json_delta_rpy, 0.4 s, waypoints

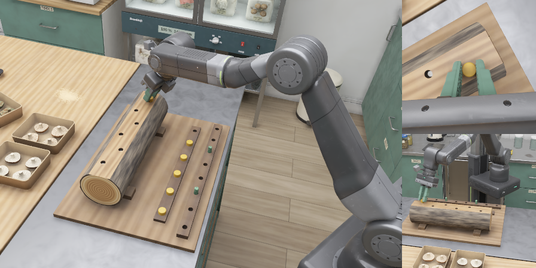R 198 -753 152, 9 -43 -90, -98 -21 0, 19. Camera 773 69 838, -54 -55 -64, -76 65 9

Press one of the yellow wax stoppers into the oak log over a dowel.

{"arm": {"position": {"x": -0.9, "y": 0.8, "z": -22.0}, "rotation": {"roll": -0.1, "pitch": 0.0, "yaw": 0.0}, "grip": 0.00}}
